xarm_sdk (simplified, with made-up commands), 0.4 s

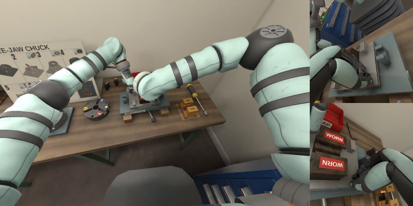R 475 -49 93, 0 0 -100, 87 -50 0, 9, tips 13 24 105, 13 55 106, 5 36 62. L 532 73 93, 0 0 -100, 82 57 0, 9, tips 13 -24 104, 13 -55 106, 5 -37 62. Base. Camera 156 -8 491, 59 -7 -80, -9 -100 2
right.set_servo_cartesian([474.8, -49.1, 93.4, -180.0, -0.2, 60.2])
right.set_gripper_position(99)
right.move_thumb(12.9, 23.5, 104.7)
right.move_index(12.5, 54.7, 105.5)
right.move_middle(5.2, 36.4, 62.5)
left.set_servo_cartesian([532.1, 73.1, 93.2, -180.0, 0.1, 125.0])
left.set_gripper_position(96)
left.move_thumb(13.2, -24.1, 104.2)
left.move_index(12.9, -55.1, 105.5)
left.move_middle(5.4, -36.6, 62.3)
base.move(0.0, 0.0, 0.0)

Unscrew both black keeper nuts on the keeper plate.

right.set_servo_cartesian([475.1, -49.0, 93.0, -179.9, -0.1, 60.3])
right.set_gripper_position(27)
right.move_thumb(12.9, 29.0, 104.7)
right.move_index(13.5, 49.2, 105.5)
right.move_middle(4.7, 36.6, 62.3)
left.set_servo_cartesian([532.8, 73.2, 92.5, -180.1, 0.0, 125.0])
left.set_gripper_position(43)
left.move_thumb(12.2, -27.6, 104.2)
left.move_index(12.9, -50.1, 105.5)
left.move_middle(5.4, -36.7, 61.6)
base.move(-0.1, 0.0, 0.0)
